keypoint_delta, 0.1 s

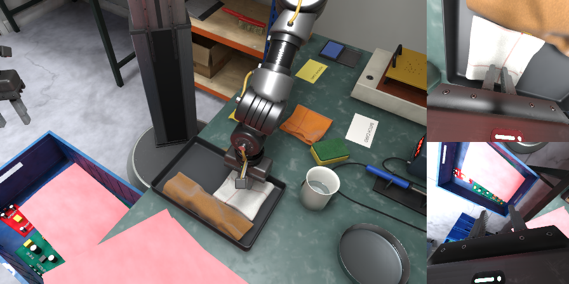R -474 531 477, 2 99 -10, 99 0 16, 45. L 89 713 410, 3 100 -2, -87 4 50, 14. Base. Camera 741, 0 79 61, 100 0 0

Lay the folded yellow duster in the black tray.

R500500500500500500500500500 L501488501500500500500500500 B500500500
